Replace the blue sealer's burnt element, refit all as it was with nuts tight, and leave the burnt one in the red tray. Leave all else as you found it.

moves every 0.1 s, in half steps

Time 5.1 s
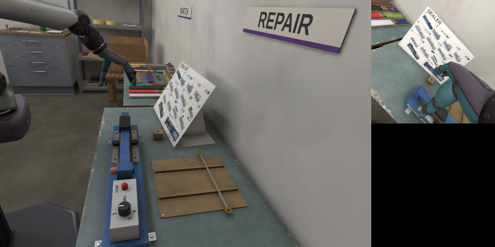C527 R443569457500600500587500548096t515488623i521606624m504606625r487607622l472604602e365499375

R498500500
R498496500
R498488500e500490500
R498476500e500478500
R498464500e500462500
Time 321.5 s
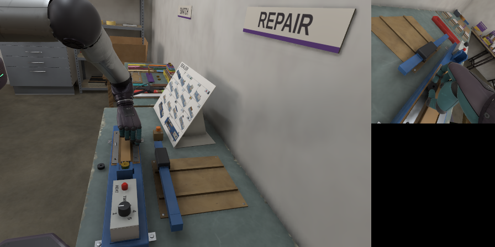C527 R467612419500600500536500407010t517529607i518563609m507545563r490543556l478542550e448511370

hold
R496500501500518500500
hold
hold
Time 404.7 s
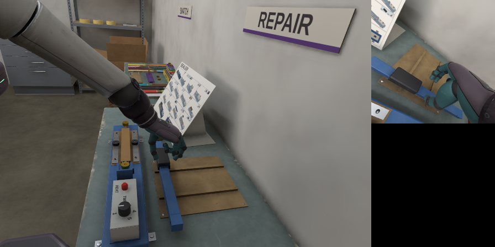C527 R497599385500600500597500523042t515518624i524575625m506576626r490540566l478539560e428492323

Re505518497
R498502500500500500500
hold
hold
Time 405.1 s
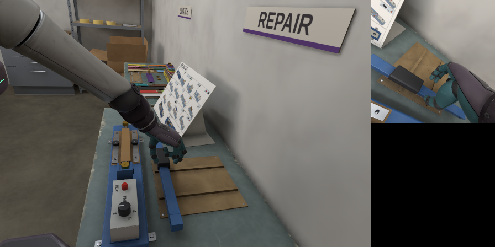C527 R497602385500600500597500523042t515518624i524575625m506576626r490540566l478539560e428494323

hold
R498518500
R498538500
R498550500e511552494
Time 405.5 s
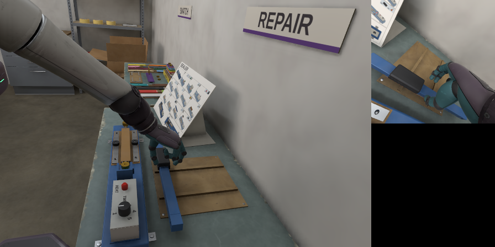C527 R497604385500600500597500523042t515518624i524575625m506576626r490540566l478539560e429496323

R500550500e509554493
R500544500e507550493
R498540500
R498528500
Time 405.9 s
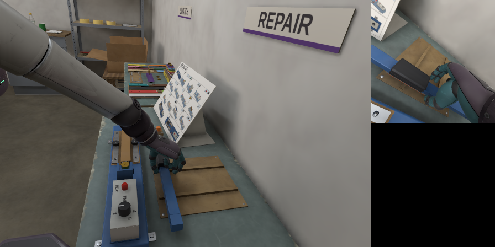C527 R498613385500600500597500523042t515518624i524575625m506576626r490540566l478539560e430504322

hold
hold
hold
hold
Rt500505500i500495500m500494500
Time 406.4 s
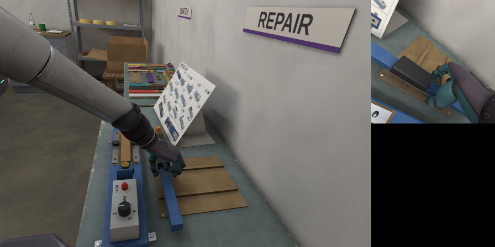C527 R498615384500600500597500523042t515518624i524575625m506575626r490540566l478539560e431506321

hold
Rt500505500i500495500m500494500
Rt500504500i500495500m500494500
Rt500504500i500495500m500494500
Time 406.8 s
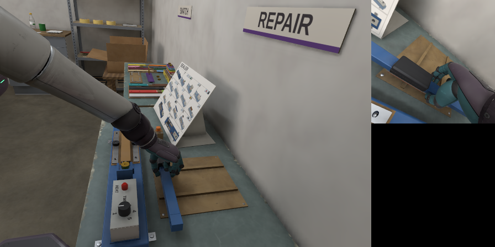C527 R498615384500600500597500523029t515524624i524569625m506567626r490540566l478539560e431506321

Ri500495500m500494500
Rt500501500i500495500m500499499
Rt500499500i500497500
Rt500511498i499496499m500493498r500500499l500500499
Rt502522494i499491497m499488496r500500497l501500497
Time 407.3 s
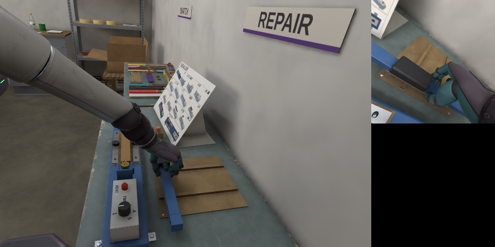C527 R498615385500600500597500523024t515526624i523565626m506565626r490540566l478539559e431506321

Rt503529490i498487495m499485494
Rr500500497l501501497
R498488500t503529490i498487496m500485494r500500497l501501497
R498468500
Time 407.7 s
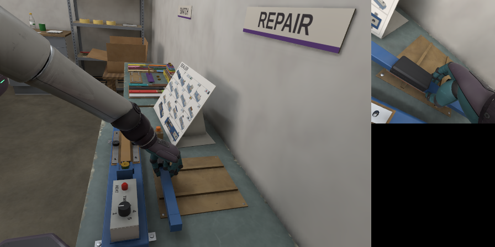C527 R497615384500600500597500523022t516527624i523564625m507564626r490540562l479540555e431506321

R500444500r500500497l500500498
R500422502r500501497l500500498e489430508
R498424502
R498448502i498486495r500501497l500501498
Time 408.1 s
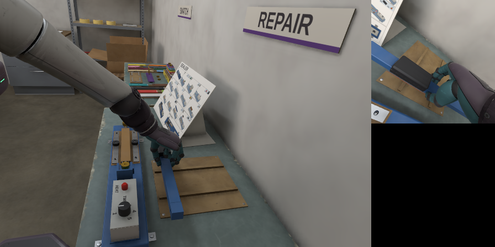C527 R498604385500600500597500523022t516527624i523564625m507564626r490541559l479540553e429497322

hold
hold
Rr500501499l500501499
hold
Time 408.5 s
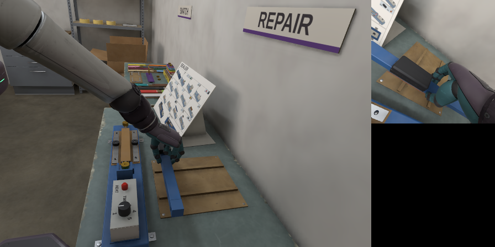C527 R498603385500600500597500523022t516527624i523564625m507564626r490542557l478541552e429494323

R498488500
R496454499500500502500r500501499
R493416503499500504500e479416527
R479402515499500506500
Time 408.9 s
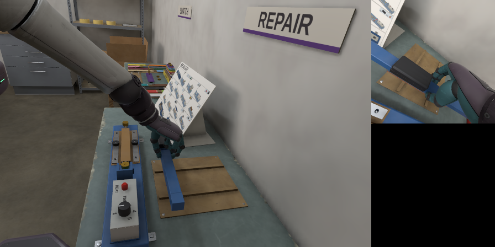C527 R498597384499600500597501523022t516527624i523564625m507564626r490543556l478542551e427488324

R460414532499498506500
R435446552499498508500
R416472568
R402490577501500508500e505486521
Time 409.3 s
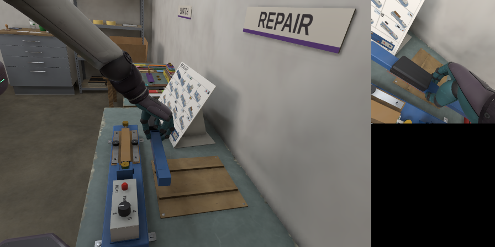C527 R487586393495600499597505524022t516527624i523564625m507564626r490543556l478542551e424476329

R398498581e511498520
R396500582501500508500e516502525
R396500582e521502534
R403502575499500508500e525504536
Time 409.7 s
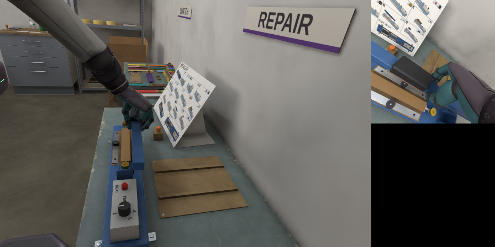C527 R470587407491600499597509523022t516527624i523564625m507564626r490543556l478542551e426476333

R414508567e527510537
R438520547499500506500
R461530528
R480526511
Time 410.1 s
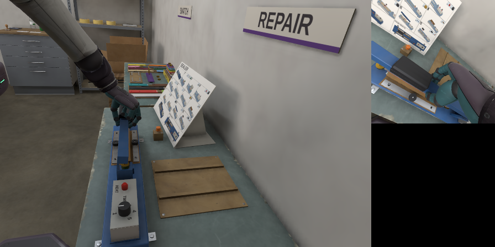C527 R460590414489599498597511523022t516527624i523564625m507564626r490543556l478542551e430479338

R491514505
hold
hold
R500502500
R500508500
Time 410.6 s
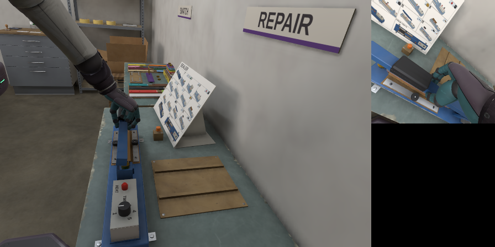C527 R459592415488599499597512523022t516527624i523564625m507564626r490543556l478542551e432481339

R500512500
R498510500
R502508500
R506506499
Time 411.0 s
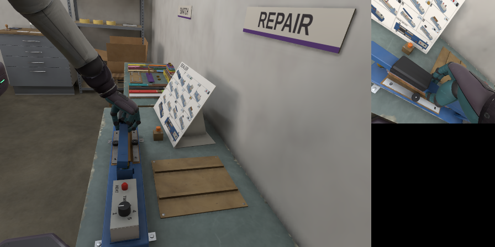C527 R459595415488599499597512523022t516527624i523564625m507564626r490543556l478542551e433483339

R510504500
R510502502
R508500501501500496500
R504502501501498492500
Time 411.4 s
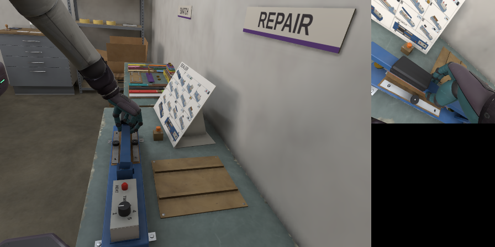C527 R461596415489599498597511523022t516527624i523564625m507564626r490543556l478542551e434484340

R496504497502498486500
R490508496503500482500t501529489i499487496
R488510496503500484500
R486512496502500488500
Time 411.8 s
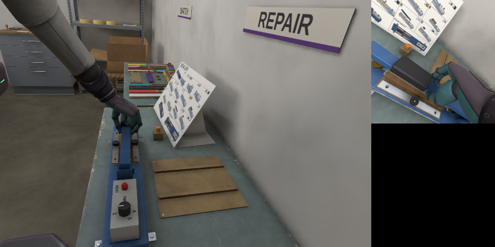C527 R461598415497600500597503524022t516527624i524564625m507564626r490543556l478542551e435488339

hold
R494504497501500496500
hold
hold
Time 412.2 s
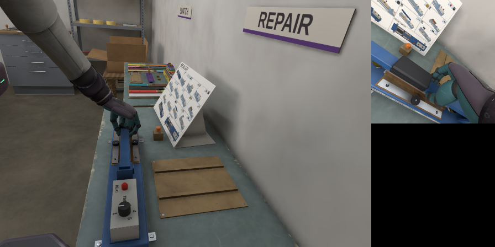C527 R460599415500600500597500524022t516527624i524564625m507564626r490543556l478542551e436490338

hold
R498500498
R499502496
R499506494
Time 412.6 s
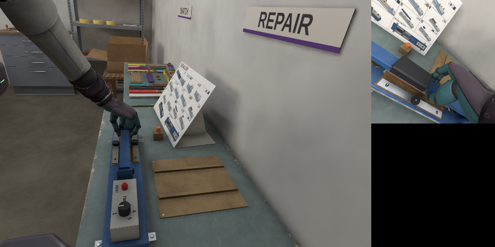C527 R460600415500600500597500524022t516527624i524564625m507564626r490543556l478542551e436491338

R499506492
R499506494e503514494
R499504496e503514496
R498502498
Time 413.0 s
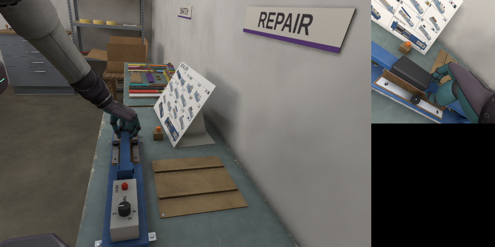C527 R460601414500600500597500524022t516527624i524564625m507564626r490543556l478542551e436492337

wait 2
R498500498t501522493i499490497m498488496
Rt500508498i500497499m499496499
Rt500499500i500501500m500501500
Rt500497500i500503500m501503500
Rt500495500i500505500m501505500
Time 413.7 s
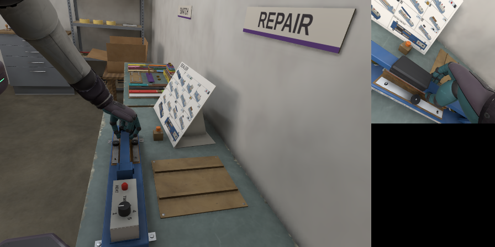C527 R460601414500600500597500524025t516525625i525566626m507566626r490543556l478542551e436493337

Rt499490500i499511500m500512499r500500503l501498502
Rt499493500i499508500m499509499r500499504l500499503
Rt499497500m499505499r500498507l501498506
Rr500499504
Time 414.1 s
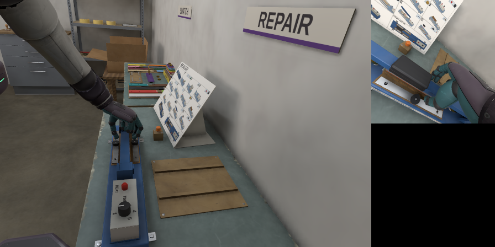C527 R460602413500600500597500524044t515517624i524576626m507576625r490541560l478540555e436493337

Rr499501503l500500503
R498496500r500500502l500500502
R498476502r500500502l500500502
R497448504
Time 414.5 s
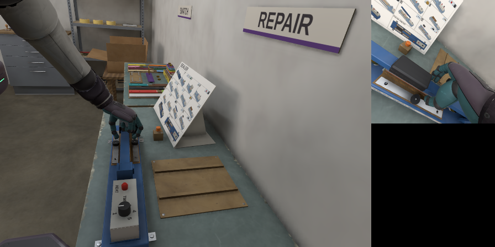C527 R460601414500600500597500524043t515518624i524576626m506576625r490541564l478539558e436492337

R496412510r500499501e466420509
R494394515r500499501e456406511
R494414515e464426510
R494452509r500500501e478458509
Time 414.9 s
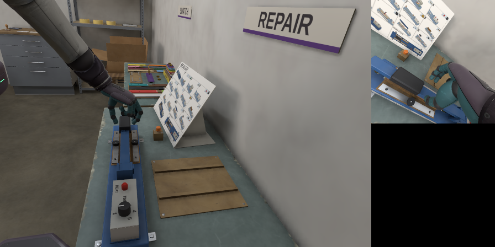C527 R460588415501600500597499524043t515518624i524576626m506576625r490540565l478539559e430478338

Re493488505
hold
hold
hold
Rt500499500i500501500m500499500
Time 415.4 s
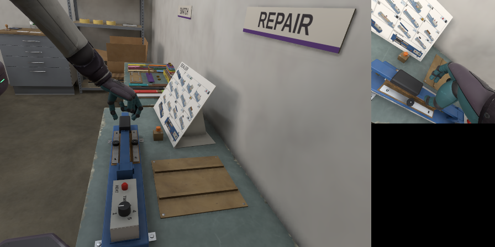C527 R460584416500600500597500524043t515518624i524576626m506576625r490540566l478539559e429477338

Rt500493501i499509501m499491497
Rt500482501i496520501m498475479
Rt500475499i493525499m499469459
Rt500477498i494521497m501479459
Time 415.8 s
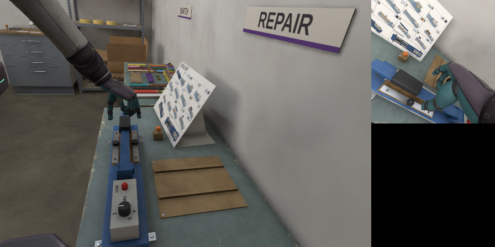C527 R460584416500600500597500524060t515498625i518599626m505546595r490540566l478539559e429477338

Ri495511497
Rm501500488
Rm501500495
Rm500500496
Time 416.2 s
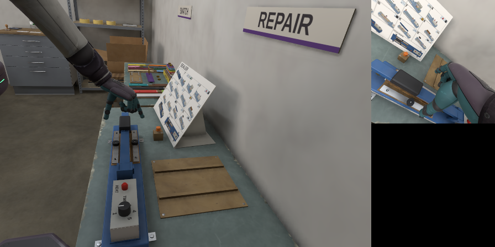C527 R460584416500600500597500524071t515488623i515606624m506544576r490540566l478539559e429477338

R504498511494498497500t500516502i500489502
R514498529487496494500
R523498548481492491500t500514501i500487501
R527500559478492488500t500509500i500489500e535508585
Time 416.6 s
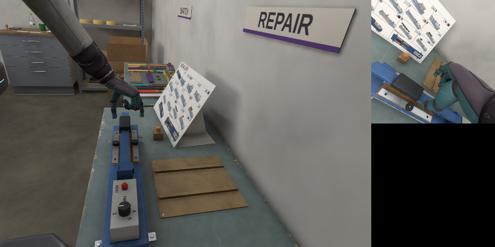C527 R462584421504600493596498527048t515504625i515592626m506544574r490540566l478539559e432476345

R528500563478490488500t500509499i500490499e534512589
R526500563476490488500t500511500i500489500e530514590
R526500563475490490500t500510500i500488500
R526502563475490490500t500510500i500488500
